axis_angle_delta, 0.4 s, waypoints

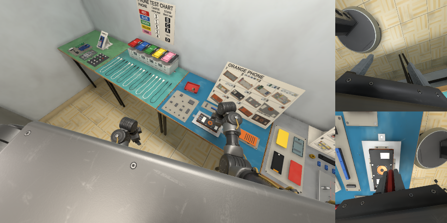R 533 -213 92, 0 0 -100, -99 11 0, 16. L 309 287 63, 0 0 -100, 80 60 0, 94. Base. Camera 115 18 841, 50 13 -86, 26 -97 0

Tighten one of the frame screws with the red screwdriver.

right position: 0.1 -0.2 -0.2; rotation: 0.00 0.00 -1.00 51.9; gripper: 0.0
left position: 0.0 0.0 0.0
base: 0.0 0.0 0.0
